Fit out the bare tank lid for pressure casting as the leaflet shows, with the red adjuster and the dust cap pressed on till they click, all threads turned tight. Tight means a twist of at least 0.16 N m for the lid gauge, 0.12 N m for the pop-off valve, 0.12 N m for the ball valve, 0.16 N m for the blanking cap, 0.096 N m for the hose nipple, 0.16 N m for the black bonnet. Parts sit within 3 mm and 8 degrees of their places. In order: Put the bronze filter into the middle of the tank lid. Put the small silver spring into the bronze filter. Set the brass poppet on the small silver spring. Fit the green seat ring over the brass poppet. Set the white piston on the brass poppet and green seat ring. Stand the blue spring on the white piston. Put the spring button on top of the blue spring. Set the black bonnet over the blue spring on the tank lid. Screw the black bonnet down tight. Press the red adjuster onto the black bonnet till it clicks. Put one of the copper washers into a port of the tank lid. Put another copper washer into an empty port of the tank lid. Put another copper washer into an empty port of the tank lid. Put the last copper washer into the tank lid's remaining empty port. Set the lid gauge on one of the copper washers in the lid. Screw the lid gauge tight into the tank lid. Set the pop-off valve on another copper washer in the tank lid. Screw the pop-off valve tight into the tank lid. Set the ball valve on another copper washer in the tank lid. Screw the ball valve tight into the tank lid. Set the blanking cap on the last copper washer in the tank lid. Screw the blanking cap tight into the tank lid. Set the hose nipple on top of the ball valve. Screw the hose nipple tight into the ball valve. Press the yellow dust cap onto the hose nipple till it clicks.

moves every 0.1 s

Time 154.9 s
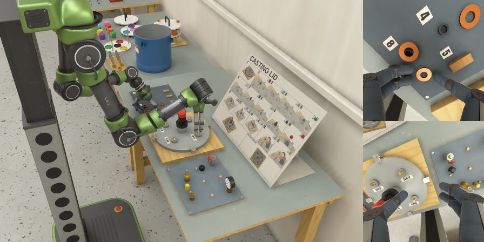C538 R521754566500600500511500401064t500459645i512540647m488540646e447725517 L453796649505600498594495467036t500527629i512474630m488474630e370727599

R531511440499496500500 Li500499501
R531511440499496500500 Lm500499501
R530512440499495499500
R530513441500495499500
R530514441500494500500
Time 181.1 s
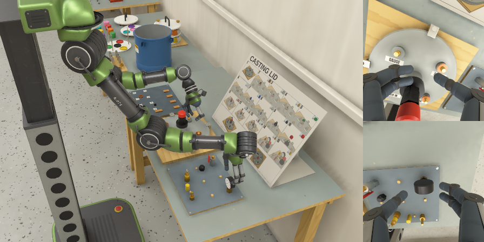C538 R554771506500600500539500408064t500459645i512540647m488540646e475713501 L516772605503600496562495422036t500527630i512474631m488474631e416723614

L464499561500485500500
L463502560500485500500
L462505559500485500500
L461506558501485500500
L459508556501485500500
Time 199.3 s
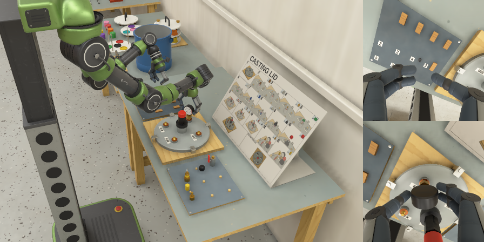C538 R512770620500600500587500451054t500465645i512535647m488536646e466708550 L471760667500600500569500428026t500522629i512479631m488479631e397727623

Ri500503500
hold
Rt500499500
hold
R501499498
R506498500500505500500
R514496504500512500500
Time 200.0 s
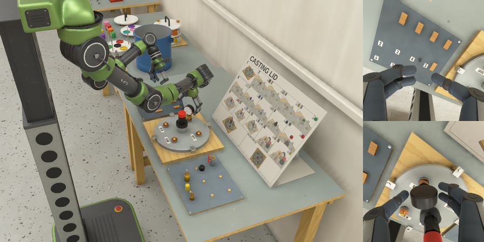C538 R512770620500600500586500450060t500461645i512538647m488538646e466707550 L471760667500600500569500428026t500522629i512479631m488479631e397727623

R521494503500519500500
R525493497500522500500
R525493488500521499500
R522493481500516499500
R516494476500510499500
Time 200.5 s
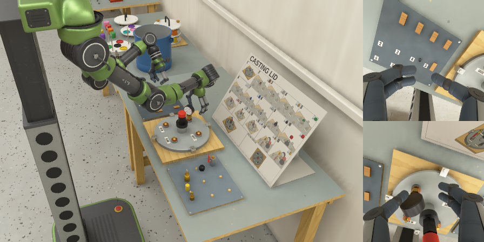C538 R522768618500600500569500428060t500461645i512538647m488538646e469706548 L471760667500600500569500428026t500522629i512479631m488479631e397727623

R511496473
R503498473
R496499473
R486500476
R479500481
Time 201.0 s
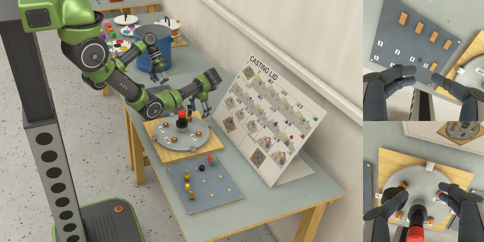C538 R524767608500600500566500425060t500461645i512538647m488538646e467711541 L471760667500600500569500428026t500522629i512479631m488479631e397727623

R474501489500500500500
R472501498
R474501507
R478500516t500498501
R485499522t500497501
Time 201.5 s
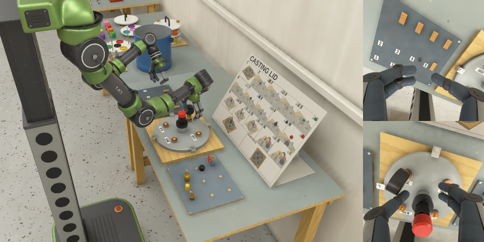C538 R514767607500600500566500425059t500462645i512538647m488538646e459716538 L471760667500600500569500428026t500522629i512479631m488479631e397727623

R493499525
R503499525
R511499522
R518500517
R523499510t500499499
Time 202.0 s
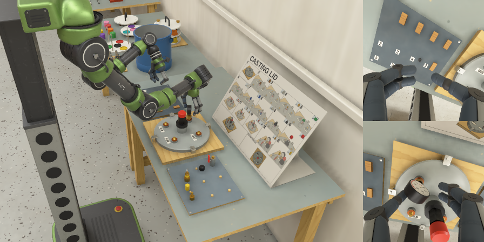C538 R515767617500600499566499425061t500459646i512538647m488538646e463712545 L471760667500600500569500428026t500522629i512479631m488479631e397727623

R525499501t500500499
R525499492t500501499
R520499483t500502500
R514499476t500503500
R506499473
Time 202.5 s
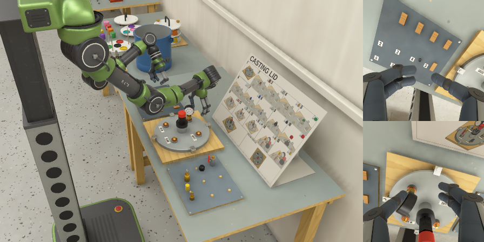C538 R524767615500600500566500425062t500458645i512538647m488538646e469708546 L471760667500600500569500428026t500522629i512479631m488479631e397727623

R498499472t500504500
R488500475
R481500480
R475500487
R472500496
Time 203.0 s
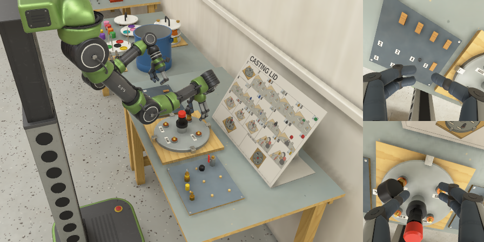C538 R521767605500600500566500425057t500464645i512538647m488538646e463714539 L471760667500600500569500428026t500522629i512479631m488479631e397727623

R473500506t500498500
R477500514
R484500521t500497500
R492500524t500497500
R501500525t500496500
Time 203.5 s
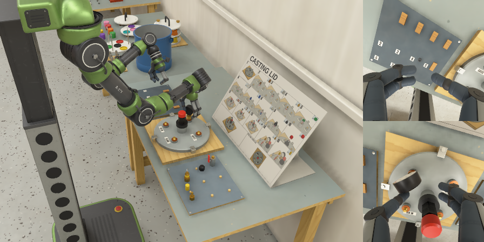C538 R512767611500600500566500425059t500462645i512538647m488538646e459716540 L471760667500600500569500428026t500522629i512479631m488479631e397727623

R510499523
R517499518
R522499512
R525499503
R525499494
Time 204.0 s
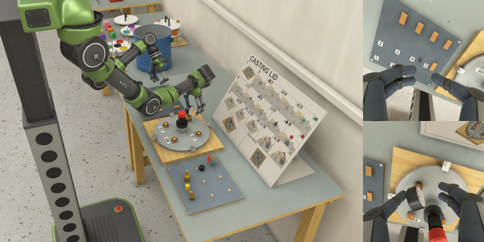C538 R519768619500600500566500425063t500458645i512538647m488538646e466709547 L471760667500600500569500428026t500522629i512479631m488479631e397727623

R520499490t500502500
R512499491
Rt500503501
Rt500503501
R499499498t500503500
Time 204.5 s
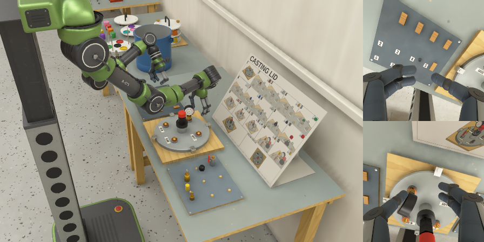C538 R524767616500600500566500425062t500459646i512538647m488538646e470707547 L471760667500600500569500428026t500522629i512479631m488479631e397727623

Rt500503500
hold
R500499496
R502499489t500502500
R503499481
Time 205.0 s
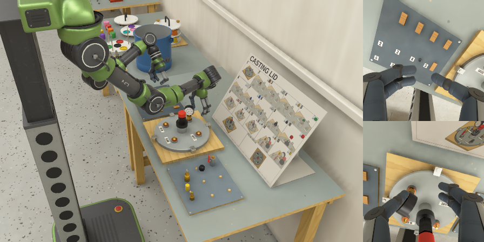C538 R524767615500600500566500425060t500461646i512538647m488538646e469707546 L471760667500600500569500428026t500522629i512479631m488479631e397727623

R500500475t500502499
R494500473
R485500476
R479500482
R474500491t500499500
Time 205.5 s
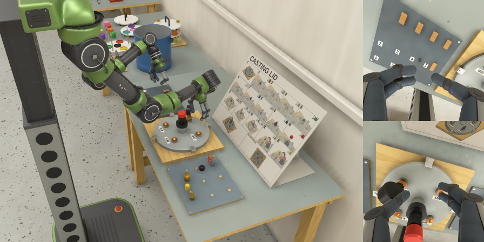C538 R522767606500600500566500425057t500464645i512538647m488538646e464713539 L471760667500600500569500428026t500522629i512479631m488479631e397727623

R473500500t500498500
R475500509t500497500
R479500516t500496501
R487499523
R495499525t500496501
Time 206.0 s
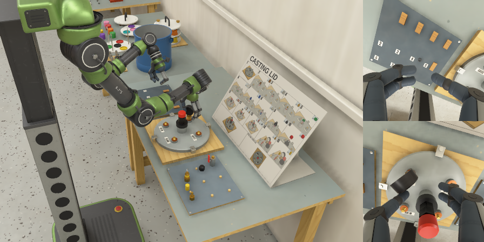C538 R512768609500600500566500425059t500462645i512538647m488538646e459716539 L471760667500600500569500428026t500522629i512479631m488479631e397727623

R504499525
R512499522
R519499516
R524499508
R525499499t500501499
